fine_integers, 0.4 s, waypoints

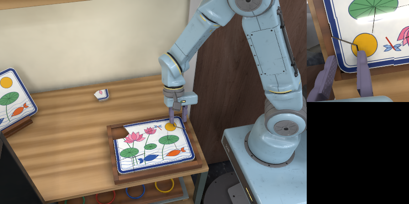R 374 -117 897, 8 41 -91, 99 3 10, 33. Base. Camera 568 486 1648, -14 -67 -73, -98 21 -1
37381,-11720,89707,-19640,-20746,-5291,3295,0,0,0

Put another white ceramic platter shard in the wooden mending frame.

37327,-11787,89725,-19634,-20739,-5285,4817,0,15,-1
